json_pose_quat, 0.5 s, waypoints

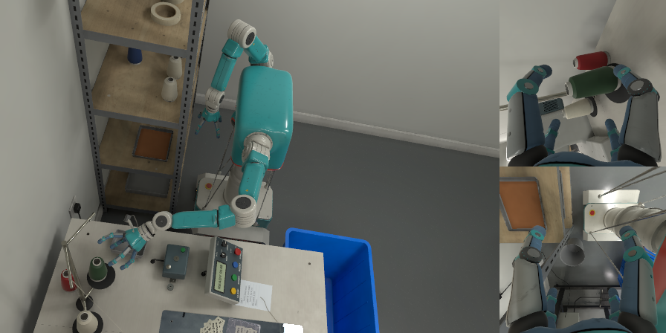R 249 11 863, 0 0 -100, -70 71 0, 126, tips 0 -73 123, 72 0 123, 0 72 123, -72 0 123. L 525 758 961, 74 52 -43, 17 -75 -64, 114, tips 0 64 123, 63 0 123, 0 -63 123, -63 0 123. Camera 303 1365 2443, -14 -59 -80, -98 -5 20
{"right": {"position": [0.249, 0.011, 0.863], "rotation": [0.000, -0.381, 0.925, -0.001], "gripper": 0.126, "thumb": [0.000, -0.073, 0.123], "index": [0.072, 0.000, 0.123], "middle": [0.000, 0.072, 0.123], "ring": [-0.072, 0.000, 0.123]}, "left": {"position": [0.525, 0.758, 0.961], "rotation": [0.345, -0.842, 0.069, -0.409], "gripper": 0.114, "thumb": [0.000, 0.064, 0.123], "index": [0.063, 0.000, 0.123], "middle": [0.000, -0.063, 0.123], "ring": [-0.063, 0.000, 0.123]}}

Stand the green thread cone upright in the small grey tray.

{"left": {"position": [0.524, 0.756, 0.958], "rotation": [0.343, -0.842, 0.073, -0.410], "thumb": [0.000, 0.063, 0.123], "middle": [0.000, -0.064, 0.123], "ring": [-0.064, 0.000, 0.124]}}
